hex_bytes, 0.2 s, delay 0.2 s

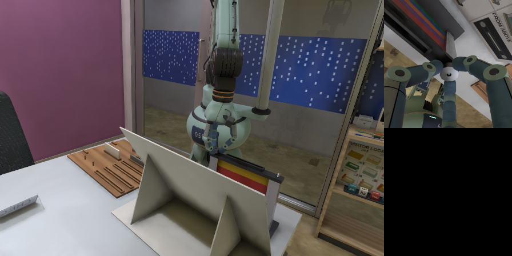R 96 292 643, 0 100 0, -93 0 38, 21, tips 0 -16 146, 17 5 146, -16 13 147. Base. Camera 491, 2 34 94, 100 -7 0

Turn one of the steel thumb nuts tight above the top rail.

800800800800800800BC98007DA80181F82A8017F07FD7F9800800800
